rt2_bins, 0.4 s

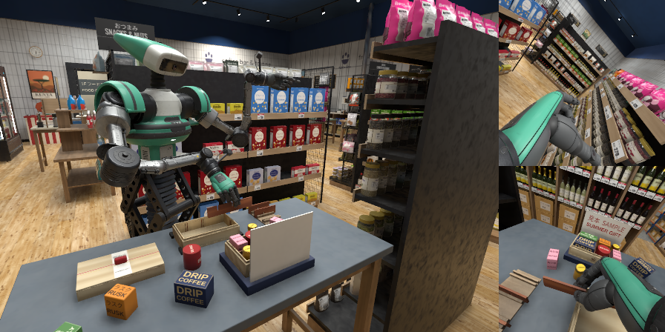R 411 -27 118, 23 29 -93, 85 -52 5, 0, tips 15 38 124, 24 51 126, 6 53 125, -10 42 56, -22 42 51. L 474 428 605, 99 1 -13, 1 -100 5, 72, tips 15 12 123, 15 -106 124, 6 -43 74, -10 -40 66, -21 -39 60. Base. Camera 892 -828 518, -45 85 -26, 88 47 1

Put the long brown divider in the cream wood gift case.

0 92 77 124 130 128 130 254 128 128 128 128 128 128 128 128 128 128 128 128 128 128 128 128 128 128 128 128 128 65 128 128 128 128 128 128 128 128 128 128 128 128 128 128 128 128 128 128
